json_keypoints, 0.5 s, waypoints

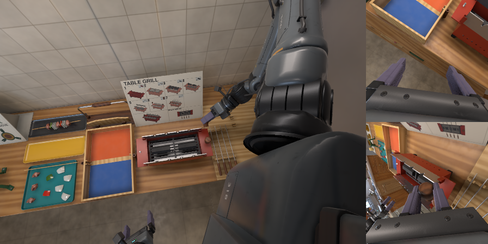R 181 -363 213, 48 48 -73, -39 -63 -67, 30. L 295 148 182, 40 -37 -84, -61 -79 6, 94. Base. Head -69 69. Camera 180 -52 933, 13 -34 -93, -93 -36 0
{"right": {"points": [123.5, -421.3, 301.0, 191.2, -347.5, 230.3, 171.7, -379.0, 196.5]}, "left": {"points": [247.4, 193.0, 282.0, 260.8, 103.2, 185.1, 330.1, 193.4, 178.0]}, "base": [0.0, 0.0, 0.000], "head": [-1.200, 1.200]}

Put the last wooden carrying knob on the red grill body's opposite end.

{"right": {"points": [245.0, -288.0, 302.0, 318.1, -223.6, 231.1, 320.0, -240.6, 220.5]}, "left": {"points": [247.0, 193.2, 281.9, 260.4, 103.3, 185.0, 329.7, 193.5, 177.9]}, "base": [0.1, 0.1, 0.000]}
